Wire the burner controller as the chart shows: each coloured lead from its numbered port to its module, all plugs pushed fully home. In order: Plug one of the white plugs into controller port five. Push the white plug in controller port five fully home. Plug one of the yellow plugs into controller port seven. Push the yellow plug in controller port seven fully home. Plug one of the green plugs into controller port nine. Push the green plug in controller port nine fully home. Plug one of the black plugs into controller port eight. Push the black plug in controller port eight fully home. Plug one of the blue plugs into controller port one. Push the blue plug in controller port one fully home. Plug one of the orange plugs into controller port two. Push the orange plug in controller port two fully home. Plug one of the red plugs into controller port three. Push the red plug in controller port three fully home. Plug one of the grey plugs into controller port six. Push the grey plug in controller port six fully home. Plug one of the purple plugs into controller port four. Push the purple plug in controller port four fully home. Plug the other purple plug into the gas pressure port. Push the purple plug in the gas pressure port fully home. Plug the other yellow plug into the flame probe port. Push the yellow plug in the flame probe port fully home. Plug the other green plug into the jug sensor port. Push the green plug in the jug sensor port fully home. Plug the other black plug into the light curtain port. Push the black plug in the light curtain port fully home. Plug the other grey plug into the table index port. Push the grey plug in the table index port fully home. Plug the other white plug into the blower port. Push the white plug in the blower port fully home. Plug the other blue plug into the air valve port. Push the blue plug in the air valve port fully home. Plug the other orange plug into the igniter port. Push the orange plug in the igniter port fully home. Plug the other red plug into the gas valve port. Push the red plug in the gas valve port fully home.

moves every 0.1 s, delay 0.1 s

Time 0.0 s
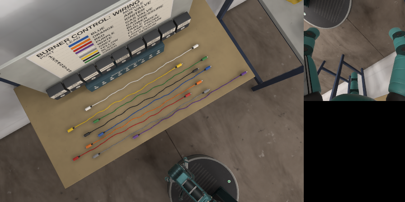C583 R541826193500600500428500570148t500416653i573542653m427542653e572741163

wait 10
R497499502501501501500t500506500i495497500m505497500
R494497504502502502500t500512500i490494500m510494500
R488493507504503504500t500511500i490494500m510494500
R482490509506505506500t500509500i491495500m509495500
R475485512508508509500t500506500i491495500m509495500
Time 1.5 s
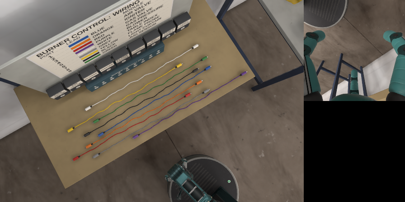C583 R537824195496600504431494572127t500428653i562536653m438536653e572741163

R471481514509510511500t500505500i491495500m509495500
R469477514510510513500t500505500i491495500m509495500
R468474513509510513500t500507500i491495500m509495500
R468471512508511514500t500508500i490494500m510494500
R470470511507511514500t500508500i490494500m510494500
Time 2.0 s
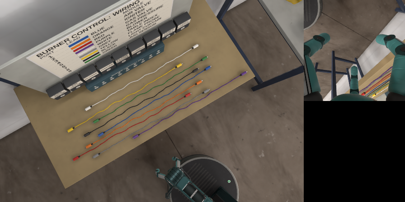C583 R521813202478595522448470580100t500438653i549528653m451528653e573742160

R472468508506511514500t500508500i490494500m510494500
R472465506506510515500t500508500i490494500m510494500
R474463504505510515500t500508500i489494500m511494500
R475462502503510516500t500509500i489494500m511494500
R477461500502509516500t500512500i489493500m511493500
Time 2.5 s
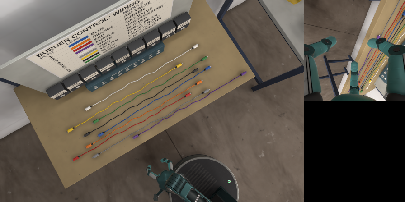C583 R507795206461584537474452584068t500450653i534519653m466519653e575743158

R479460498501509516500t500512500i489493500m511493500
R481458496501509515500t500513499i489494499m511494499
R483457494500508516500t500513499i494497499m506497499
R485457492499507516500t500513500i496498500m504498500
R487457490498507516500i499500500m501500500
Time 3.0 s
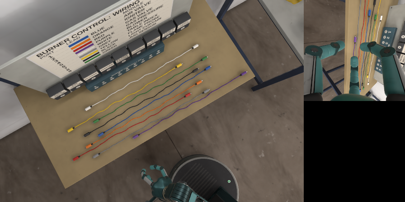C583 R496773204446571545502448585033t500470652i520511652m480511652e578743155

R489457489497506515500t500506497i489493495m511493495
R491459488496505515500t500502500i499499500m501499500
R493465488496504513500t500505499i495497498m504497498
R496471489497503510500t500513495i488493493m512493493
R497480492498502507500t500501501i503502502m497502502
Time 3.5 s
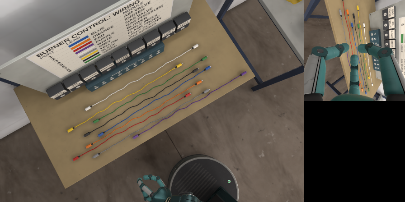C583 R491753198434559547522456587018t500480651i514508651m486508651e580743154

R499488495499501505500i507504503m493504503
R499495498
hold
hold
hold
B503500499
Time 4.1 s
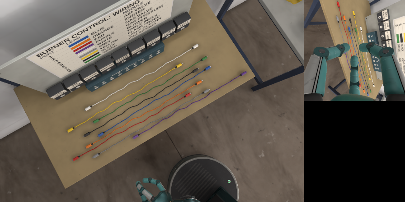C583 R490748196431556547526459587024t500480653i518510652m482510652e581743153

B510500496
R500500501 B521500490
B533500485
B543499480
B552499476
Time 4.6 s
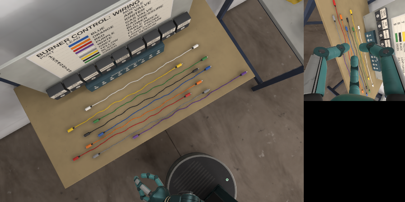C583 R487747203432555549528458586025t500480653i518510652m482510652e576743159

B560498473
B566498471
B569498469
B570498470
B570498469
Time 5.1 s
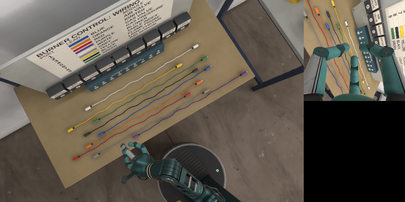C583 R473748237438556555536458583025t500480653i518510652m482510652e557743183

B568498470
R501500500 B563498472
B556499475
B548499479
B539499483
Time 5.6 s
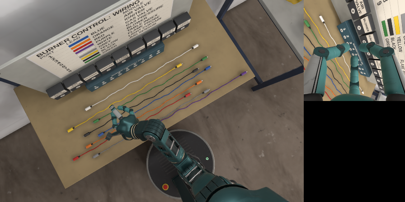C583 R461748275444556561545459579025t500480653i518510652m482510652e539743212

B528499487
B516500494
hold
hold
hold
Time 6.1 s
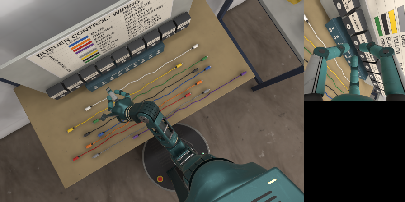C583 R458748290446556563548459578025t500480653i518510652m482510652e534743224

hold
hold
hold
hold
hold
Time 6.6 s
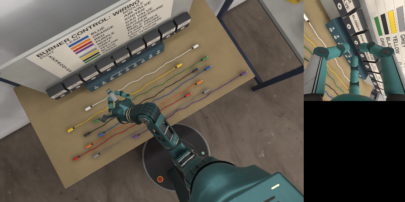C583 R458748289446556563548459577025t500480653i518510652m482510652e534743223

hold
R500500499
R500504500e500504500
R500510501e500510500
R500516501e500516500
